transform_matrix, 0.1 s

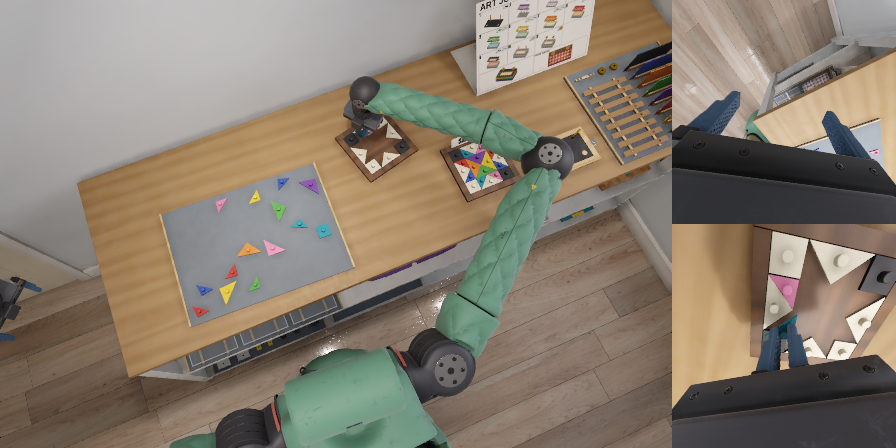R 790 -357 847, 0 0 -100, -80 -59 0, 11. L 558 631 1044, 0 0 -100, 74 -67 0, 110. Camera 102 7 2222, 30 -12 -95, -38 -92 -1
right matrix: 0.595 -0.804 -0.002 0.790 -0.804 -0.595 0.001 -0.357 -0.002 0.001 -1.000 0.847; gripper: 0.011
left matrix: 0.671 0.742 0.000 0.558 0.742 -0.671 0.001 0.631 0.001 -0.001 -1.000 1.044; gripper: 0.110

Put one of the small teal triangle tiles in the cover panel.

right matrix: 0.595 -0.804 -0.002 0.790 -0.804 -0.595 0.001 -0.357 -0.002 0.001 -1.000 0.841; gripper: 0.000
left matrix: 0.671 0.741 0.000 0.558 0.741 -0.671 0.000 0.631 0.000 0.000 -1.000 1.044
